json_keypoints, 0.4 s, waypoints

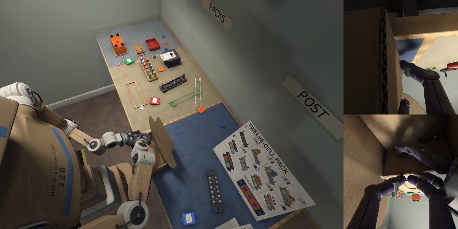R 434 98 937, 24 62 -75, -93 36 0, 2, tips 0 1 143, 0 20 147. L 435 111 875, 75 3 -66, 0 100 5, 2, tips 0 3 144, 0 -16 144. Base. Camera 382 -319 1869, 24 44 -86, 90 -43 3
{"right": {"points": [404.8, 24.4, 1027.4, 444.1, 94.3, 937.4, 423.2, 102.4, 937.3], "thumb": [0.0, 1.3, 142.8], "index": [0.0, 20.3, 146.5]}, "left": {"points": [344.4, 107.0, 953.3, 434.8, 121.9, 875.1, 434.8, 99.6, 873.9], "thumb": [0.0, 3.3, 143.9], "index": [0.0, -15.7, 143.6]}, "base": [0.0, 0.0, 0.000]}

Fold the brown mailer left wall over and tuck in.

{"right": {"points": [403.4, 21.7, 1015.2, 441.0, 90.1, 923.5, 421.7, 97.5, 923.5], "thumb": [0.0, -4.7, 146.4], "index": [0.0, 12.1, 146.7]}, "left": {"points": [344.1, 106.9, 953.0, 434.5, 120.5, 874.7, 434.4, 100.5, 873.7], "thumb": [0.0, -26.1, 122.1], "index": [0.0, 18.0, 124.3]}, "base": [0.1, -0.1, 0.000]}
